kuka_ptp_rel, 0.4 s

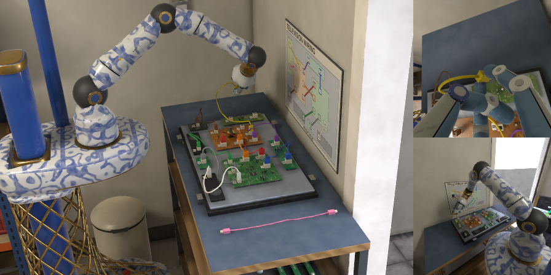R joints -14 49 -26 80 65 81 14, 592 161 168, -8 71 -70, 66 -49 -57, 21, tips 0 28 103, 13 4 150, -13 5 150. Torso joints 589. Base. Camera 103 -1743 1053, 16 86 -49, 97 -22 -6

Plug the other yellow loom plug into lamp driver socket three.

PTP_REL {A1 2.27, A2 3.38, A3 -1.15, A4 -0.50, A5 6.86, A6 1.95, A7 19.95}
GRIP(6.0)
